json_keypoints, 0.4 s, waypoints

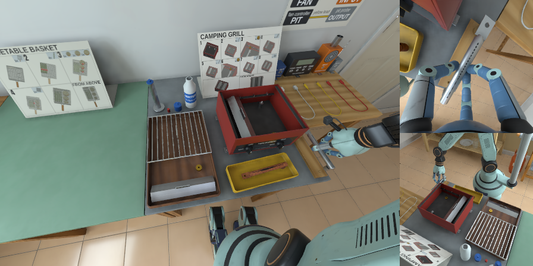R 298 -259 78, 28 0 -96, 17 -98 5, 12, tips 0 -24 147, 7 5 145, -8 5 145. Base. Head 0 57. Camera 47 210 576, 54 0 -84, 0 -100 0
{"arm": {"points": [264.1, -258.3, 193.3, 295.3, -242.7, 77.4, 300.7, -274.4, 79.0], "thumb": [0.0, -24.2, 146.9], "index": [7.2, 5.1, 145.3], "middle": [-7.9, 4.8, 145.3]}, "base": [0.0, 0.0, 0.000], "head": [-0.001, 1.002]}

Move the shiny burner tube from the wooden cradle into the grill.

{"arm": {"points": [264.2, -258.4, 197.9, 296.3, -248.6, 82.3, 299.6, -268.3, 83.3], "thumb": [0.0, -16.2, 144.0], "index": [6.2, -0.9, 144.3], "middle": [-5.9, -1.2, 143.3]}}
